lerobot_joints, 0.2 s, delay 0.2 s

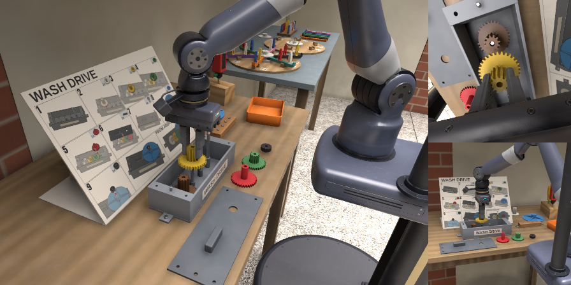R joints -40 40 81 0 59 -50, 430 314 108, 0 -1 -100, 100 0 0, 22. Torso joints 496. Base. Camera 154 855 493, 33 -79 -51, -91 -41 4
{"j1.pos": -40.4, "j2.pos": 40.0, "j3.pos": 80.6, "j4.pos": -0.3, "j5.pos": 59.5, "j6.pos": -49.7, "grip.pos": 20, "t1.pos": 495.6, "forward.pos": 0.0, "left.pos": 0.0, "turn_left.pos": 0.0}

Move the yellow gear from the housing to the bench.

{"j1.pos": -44.4, "j2.pos": 41.1, "j3.pos": 72.7, "j4.pos": -0.2, "j5.pos": 66.5, "j6.pos": -45.7, "grip.pos": 0, "t1.pos": 495.6, "forward.pos": 0.0, "left.pos": 0.0, "turn_left.pos": 0.0}
